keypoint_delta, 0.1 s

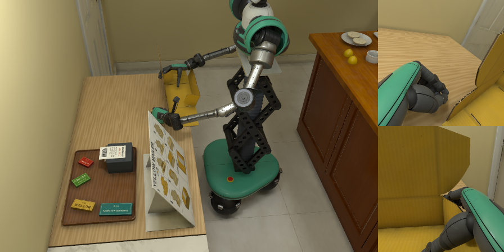R -111 1210 1765, -44 63 -63, -89 -40 22, 96, tips 18 -13 123, 21 98 126, 4 106 126, -13 107 122, -28 105 102. L -134 1194 1472, 11 53 84, 98 8 -18, 0, tips 15 -43 123, 21 -51 125, 4 -49 125, -12 -51 122, -28 -53 109. Base. Camera 2126, 0 66 75, 100 0 0

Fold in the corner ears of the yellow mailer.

R503514495493504508503502502t478493494i502496501m500499500r500500500l500500500 L499501500500500499500500499t502489496i499508497m500502499r500500500l500500500 B500500500
